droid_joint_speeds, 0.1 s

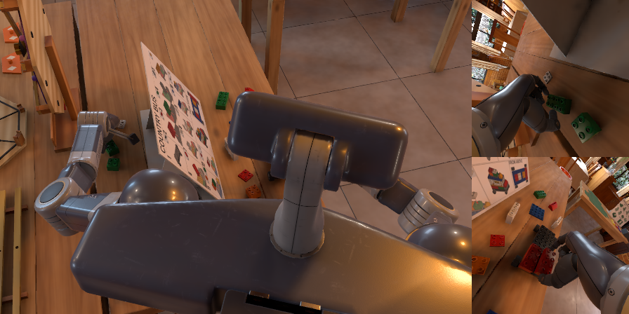R joints 5 56 -71 64 31 -58 34, 593 60 75, 1 0 -100, 91 42 1, 39, tips 15 9 124, 16 81 125, 6 45 63, -10 43 56, -22 42 51. L joints 67 62 -83 46 60 -35 -21, 559 596 27, -1 31 -95, -100 -3 0, 22, tips 17 -22 107, 17 -73 108, 6 -43 74, -10 -40 66, -21 -39 60. Torso joints 581. Base. Camera -304 0 1129, 62 15 -77, 23 -97 0

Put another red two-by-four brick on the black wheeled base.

[-0.02, -0.06, -0.01, -0.06, -0.05, 0.08, 0.01, 0.75, 0.000, 0.000, 0.000, 0.000, 0.000, 0.000, 0.000, 0.000, 0.000, 0.000, 0.000, 0.000, 0.000, 0.000, 0.000, -0.01, 0.00, 0.00, -0.01, 0.00, 0.00, 0.00, 0.78, 0.000, 0.000, 0.000, 0.000, 0.000, 0.000, 0.000, 0.000, 0.000, 0.000, 0.000, 0.000, 0.000, 0.000, 0.000, 0.000, 0.000, 0.000, 0.00]
